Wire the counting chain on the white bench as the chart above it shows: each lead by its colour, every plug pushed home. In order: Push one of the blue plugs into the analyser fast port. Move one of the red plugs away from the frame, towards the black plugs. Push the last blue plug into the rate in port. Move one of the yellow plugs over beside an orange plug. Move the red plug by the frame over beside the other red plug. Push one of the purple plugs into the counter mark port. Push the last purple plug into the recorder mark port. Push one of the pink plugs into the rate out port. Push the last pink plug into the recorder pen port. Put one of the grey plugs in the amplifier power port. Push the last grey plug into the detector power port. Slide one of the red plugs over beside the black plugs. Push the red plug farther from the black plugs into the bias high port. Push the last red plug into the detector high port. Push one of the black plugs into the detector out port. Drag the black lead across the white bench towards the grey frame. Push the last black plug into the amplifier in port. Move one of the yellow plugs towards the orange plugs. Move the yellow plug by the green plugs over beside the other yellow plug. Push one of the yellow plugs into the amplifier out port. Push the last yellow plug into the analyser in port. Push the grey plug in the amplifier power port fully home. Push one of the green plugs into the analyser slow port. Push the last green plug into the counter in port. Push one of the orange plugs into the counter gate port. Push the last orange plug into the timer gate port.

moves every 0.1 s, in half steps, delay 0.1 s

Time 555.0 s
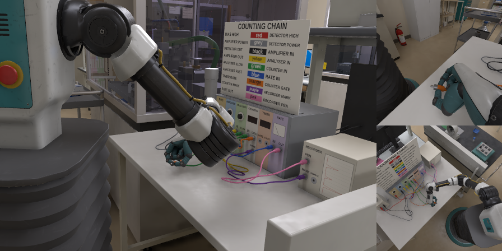C515 R491602506465585461427501568003t518533607i518557609m507545562r490543555l478542551e516554432

R534428544491556498500t501511494i502488493
R536438539484554496500t501512494
R537450535476552495500t501508496i502491495
R536464531471552494500t500506497i501493496m500500499
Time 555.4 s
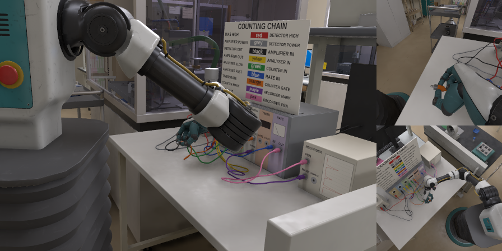C515 R497588516453584472459507591002t518534606i518557608m507545563r490543555l478542551e527543429

R536474529469552492500t500507497i501492496
R537482527471552492500t500508496i502491495
R541488526472554491500t500510495i502490494
R542492521475556493500t500511494i502489493m500500501
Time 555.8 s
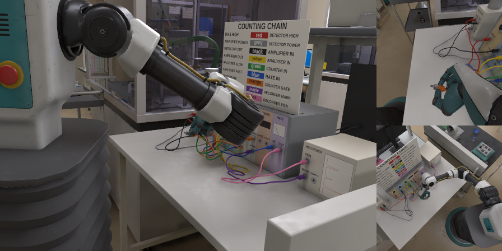C515 R505583522446580473494528596002t518533607i518557609m507545562r490543555l478542551e527541431

R540496517477556492500t500510495i502490494
R537496514479558492500t500508496i502491495
R536498510479558492500t500507497i501492496
R533500505479558493500t500508496i501491495
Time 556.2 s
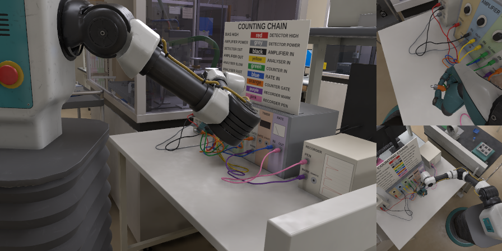C515 R514582527441579482533543584002t518533606i519557608m507545563r490543555l478542551e526543433

R530502504481558493500t501510495i502490494
R527500500483558492500t501511495i503489494
R525498499486560494500t500510495i502490494
R524496495486560494500t500506497i500493496m500500499
